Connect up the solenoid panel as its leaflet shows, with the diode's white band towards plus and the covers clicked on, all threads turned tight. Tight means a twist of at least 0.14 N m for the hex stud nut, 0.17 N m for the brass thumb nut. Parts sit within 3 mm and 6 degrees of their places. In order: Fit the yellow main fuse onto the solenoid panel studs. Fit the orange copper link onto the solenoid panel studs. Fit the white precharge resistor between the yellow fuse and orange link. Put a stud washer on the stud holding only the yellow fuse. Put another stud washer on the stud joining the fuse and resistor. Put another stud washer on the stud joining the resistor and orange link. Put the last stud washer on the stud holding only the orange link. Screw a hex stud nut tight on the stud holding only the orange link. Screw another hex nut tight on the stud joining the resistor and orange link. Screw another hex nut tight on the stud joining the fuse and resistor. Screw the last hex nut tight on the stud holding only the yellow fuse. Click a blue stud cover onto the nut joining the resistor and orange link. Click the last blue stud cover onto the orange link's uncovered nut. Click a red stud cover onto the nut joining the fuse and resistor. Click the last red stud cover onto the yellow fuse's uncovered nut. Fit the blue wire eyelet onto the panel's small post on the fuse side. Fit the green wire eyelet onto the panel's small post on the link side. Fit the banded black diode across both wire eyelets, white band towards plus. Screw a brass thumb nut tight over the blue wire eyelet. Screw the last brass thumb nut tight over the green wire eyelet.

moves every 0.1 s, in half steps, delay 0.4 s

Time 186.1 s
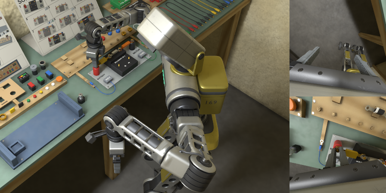C550 R453837584500600500532500595012e506796631 L487792431500600500495500600110e545743390

hold
hold
R500500500500502500512
hold
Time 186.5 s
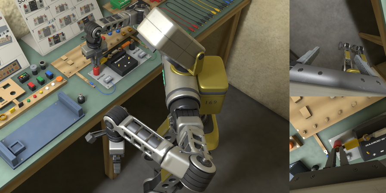C550 R453837584500600500584500554012e506797631 L487792431500600500495500600110e545743390

hold
hold
R500498500
R500488500
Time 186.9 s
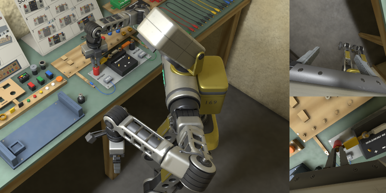C550 R453837584500600500587500550021e506797630 L487792431500600500495500600110e545743390

R501476508500502500500
R506476540500520500500
R514486577500538500500
R517496597500548500500
R516502603500552500500
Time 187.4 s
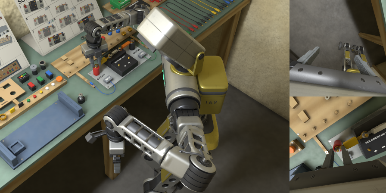C550 R453836584500600500587500549024e506797630 L487792431500600500495500600110e545743390

R518510602500552500500
R517516601500552500500
R517520601500550500500
R517522601500550500500
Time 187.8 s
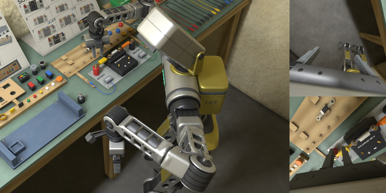C550 R456833598500600500596500527024e516791636 L487792431500600500495500600110e545743390

R518522602500550500500
R515520601500552500500
R515520601500552500500
R517520597500548500500
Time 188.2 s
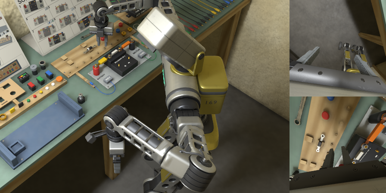C550 R459836621500600500599500487024e529780641 L487792431500600500495500600110e545743390

R514518577502538500500
R508512553502526500500
R504506528500514500500
hold
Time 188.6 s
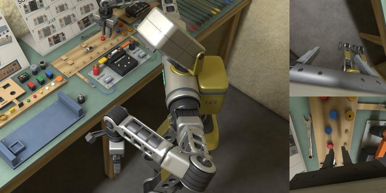C550 R463841643500600499587500450024e534773642 L487792431500600500495500600110e545743390

hold
hold
hold
R500500500500500500506
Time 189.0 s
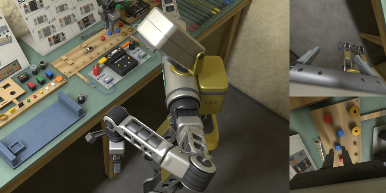C550 R465843656500600499574500433024e534773642 L487792431500600500495500600110e545743390

hold
R500502500
R500514498
R500526498
R500528500
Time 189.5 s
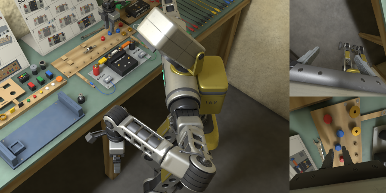C550 R465843656500600500574500433030e534773642 L487792431500600500495500600110e545743390

R500522500
hold
hold
hold
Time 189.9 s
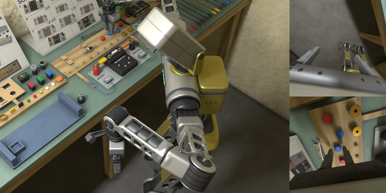C550 R465846655500600500574500432030e534774642 L487792431500600500495500600110e545743390

R500500500500500500470
hold
hold
hold
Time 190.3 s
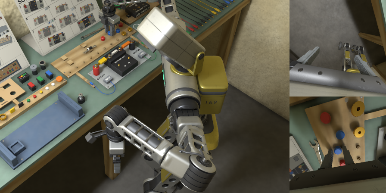C550 R465849655500600500574500433030e533774642 L487792431500600500495500600110e545743390

R502490500
R502472500
R505458483
R516456449
R527460425e530458497
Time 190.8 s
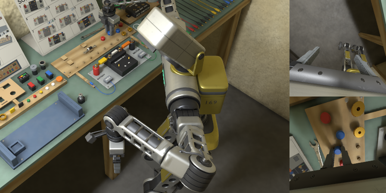C550 R465849655500600500574500433022e533775642 L487792431500600500495500600110e545743390

R529466415500500498500e530462495
R531468412e530470495
R531468412
R531472412
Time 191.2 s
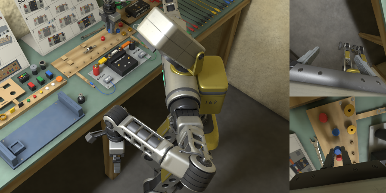C550 R467841651499600500574500432022e537769642 L487792431500600500495500600110e545743390

R531482412
R527488423
R520494442
R511500466
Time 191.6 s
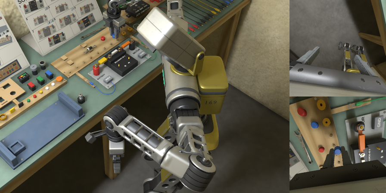C550 R474834632500600500574500433022e543762641 L487792431500600500495500600110e545743390

R504502485
hold
hold
R500514502
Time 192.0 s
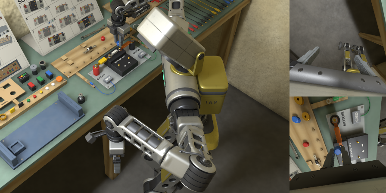C550 R480831615500600500574500432022e545759640 L487792431500600500495500600110e545743390

R500526502
R500526500
R500520500
R500518500
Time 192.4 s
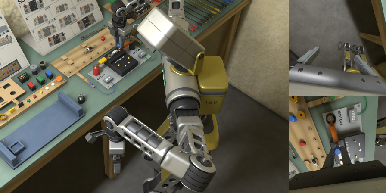C550 R480831613500600500574500432022e545759640 L487792431500600500495500600110e545743390

R500520500
R500522500
R500518500
R500508500
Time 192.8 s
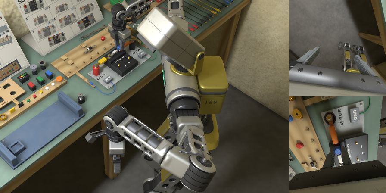C550 R480836613500600500574500432022e544760640 L487792431500600500495500600110e545743390

R500498500
R500496500
hold
hold
hold
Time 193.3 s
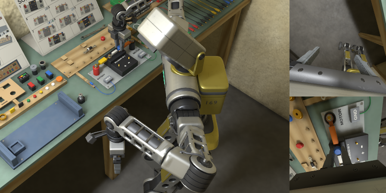C550 R480836614500600500574500432022e544760640 L487792431500600500495500600110e545743390

R500496500500500500510
R500496500500500500508
R500496500
hold
R500490500
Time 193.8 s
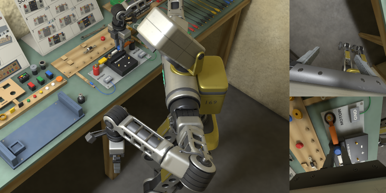C550 R480836614500600500574500433022e544760640 L487792431500600500495500600110e545743390

R500474500
R499472522
R495484561
R492500590
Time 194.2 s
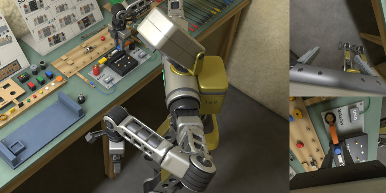C550 R480835614500600500574500433030e544760640 L487792431500600500495500600110e545743390

R491514601
R491526599
R490534597
R492538596
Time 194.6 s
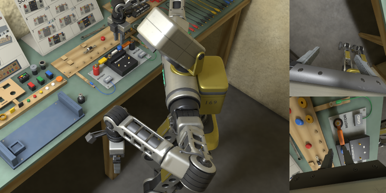C550 R479831622500600500574500433030e547757640 L487792431500600500495500600110e545743390

R492538594
R492534580
R495526561
R498516539
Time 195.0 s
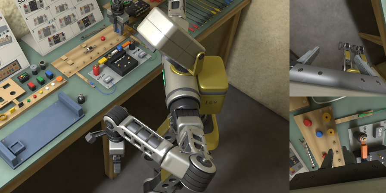C550 R477837644500600499574499433030e546758640 L487792431500600500495500600110e545743390

hold
hold
hold
hold
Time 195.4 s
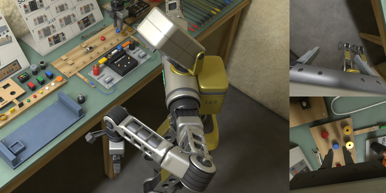C550 R476843660500600499574499433030e542764641 L487792431500600500495500600110e545743390

R498514500
R498526500
R500528500
R500522500
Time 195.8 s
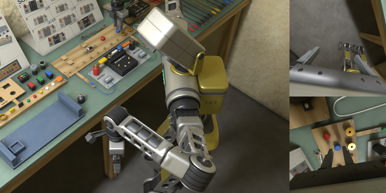C550 R476843661500600499574499433030e541764641 L487792431500600500495500600110e545743390

R500512500
hold
hold
R500500500500500500470
